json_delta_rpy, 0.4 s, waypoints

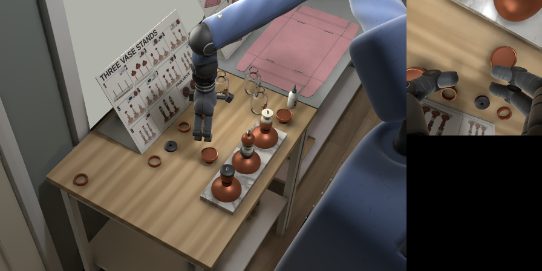R 726 -159 79, -4 -1 -100, -63 78 2, 48, tips 0 -36 159, 15 34 160, -15 35 160. Base. Camera -179 660 1399, 50 -45 -74, -66 -75 1

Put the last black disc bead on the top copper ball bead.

{"arm": {"position": {"x": 73.2, "y": 95.1, "z": -51.0}, "rotation": {"roll": 0.8, "pitch": -1.1, "yaw": 19.1}, "grip": 0.31, "thumb": {"thumb_x": 0.0, "thumb_y": 0.1, "thumb_z": 0.0}, "index": {"index_x": 0.0, "index_y": -0.1, "index_z": -0.1}, "middle": {"middle_x": 0.0, "middle_y": -0.7, "middle_z": -0.2}}, "base": {"forward": 0.0, "left": 0.1, "turn_left": 0.0}}
